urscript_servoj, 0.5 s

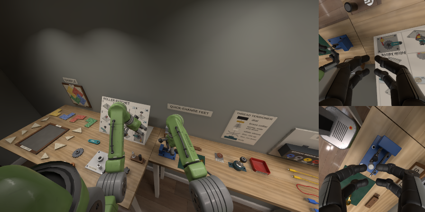R joints -32 15 70 17 45 -127 42, 522 82 61, 0 0 -100, 81 58 0, 17, tips 18 -17 130, 18 16 130, -18 16 130, -18 -16 130. L joints 23 -13 74 69 81 -147 -58, 529 296 157, 38 -21 -90, 29 95 -10, 10, tips 18 13 147, 18 -13 147, -18 -13 146, -18 13 147. Torso joints 742. Base. Camera 117 30 705, 77 26 -59, 32 -95 0
servoj([-0.5658, 0.2625, 1.2173, 0.2974, 0.7873, -2.2216, 0.7357]) # right
rq_move(221) # right
set_thumb([0.018, -0.017, 0.130]) # right
set_index([0.018, 0.016, 0.130]) # right
set_middle([-0.018, 0.016, 0.130]) # right
set_ring([-0.018, -0.016, 0.130]) # right
servoj([0.4071, -0.2340, 1.2996, 1.2088, 1.4202, -2.5644, -1.0161]) # left
rq_move(234) # left
set_thumb([0.018, 0.013, 0.147]) # left
set_index([0.018, -0.013, 0.147]) # left
set_middle([-0.018, -0.013, 0.146]) # left
set_ring([-0.018, 0.013, 0.147]) # left
set_torso([0.742])
set_base([0.000, 0.000, 0.0000])

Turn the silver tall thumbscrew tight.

servoj([-0.5893, 0.3509, 1.0143, 0.4635, 0.8331, -2.2961, -0.3581]) # right
servoj([0.4069, -0.2355, 1.3009, 1.2093, 1.4209, -2.5650, -1.0154]) # left
set_ring([-0.018, 0.013, 0.146]) # left
set_base([0.000, 0.000, 0.0002])
